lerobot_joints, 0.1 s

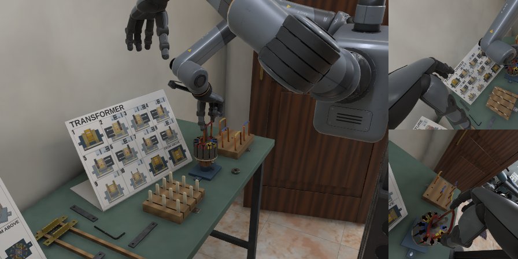R joints 108 20 -115 73 -68 95 -20, 488 -15 203, -3 0 -100, -15 -99 1, 39, tips 17 9 124, 27 85 125, 6 44 65, -13 41 58. L joints 74 107 -42 119 116 -71 9, 499 289 515, 0 0 -100, -87 50 0, 96, tips 17 13 122, 29 -106 123, 6 -107 125, -18 -107 121. Torso joints 727. Base. Camera 16 1016 704, 41 -81 -42, -89 -46 0
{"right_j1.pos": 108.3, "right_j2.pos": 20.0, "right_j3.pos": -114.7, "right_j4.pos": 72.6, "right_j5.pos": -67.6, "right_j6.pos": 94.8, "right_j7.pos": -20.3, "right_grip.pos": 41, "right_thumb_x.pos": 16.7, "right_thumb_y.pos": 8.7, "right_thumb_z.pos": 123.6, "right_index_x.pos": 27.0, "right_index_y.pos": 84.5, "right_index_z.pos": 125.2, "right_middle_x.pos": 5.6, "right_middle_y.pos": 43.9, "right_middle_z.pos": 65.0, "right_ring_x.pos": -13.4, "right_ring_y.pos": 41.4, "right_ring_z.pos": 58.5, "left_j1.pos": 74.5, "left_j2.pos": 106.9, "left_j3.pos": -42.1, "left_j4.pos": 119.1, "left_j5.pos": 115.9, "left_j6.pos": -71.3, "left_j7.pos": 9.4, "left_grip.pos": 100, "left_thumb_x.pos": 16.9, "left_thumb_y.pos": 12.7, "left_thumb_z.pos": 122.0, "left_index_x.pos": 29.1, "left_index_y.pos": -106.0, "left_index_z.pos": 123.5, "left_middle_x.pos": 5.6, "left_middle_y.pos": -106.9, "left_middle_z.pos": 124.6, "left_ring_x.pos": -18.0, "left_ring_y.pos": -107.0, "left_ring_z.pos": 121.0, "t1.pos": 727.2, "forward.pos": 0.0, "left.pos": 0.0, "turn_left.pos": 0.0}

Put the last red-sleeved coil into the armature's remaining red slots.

{"right_j1.pos": 108.3, "right_j2.pos": 19.9, "right_j3.pos": -114.7, "right_j4.pos": 72.4, "right_j5.pos": -67.6, "right_j6.pos": 94.8, "right_j7.pos": -20.4, "right_grip.pos": 26, "right_thumb_x.pos": 16.9, "right_thumb_y.pos": 13.6, "right_thumb_z.pos": 123.6, "right_index_x.pos": 27.0, "right_index_y.pos": 79.1, "right_index_z.pos": 125.2, "right_middle_x.pos": 5.6, "right_middle_y.pos": 43.9, "right_middle_z.pos": 64.9, "right_ring_x.pos": -13.2, "right_ring_y.pos": 41.0, "right_ring_z.pos": 59.0, "left_j1.pos": 74.5, "left_j2.pos": 106.9, "left_j3.pos": -42.1, "left_j4.pos": 119.1, "left_j5.pos": 115.9, "left_j6.pos": -71.3, "left_j7.pos": 9.4, "left_grip.pos": 100, "left_thumb_x.pos": 16.9, "left_thumb_y.pos": 12.7, "left_thumb_z.pos": 122.0, "left_index_x.pos": 29.1, "left_index_y.pos": -106.0, "left_index_z.pos": 123.5, "left_middle_x.pos": 5.6, "left_middle_y.pos": -106.9, "left_middle_z.pos": 124.6, "left_ring_x.pos": -18.0, "left_ring_y.pos": -107.0, "left_ring_z.pos": 121.0, "t1.pos": 727.2, "forward.pos": 0.0, "left.pos": 0.0, "turn_left.pos": 0.0}
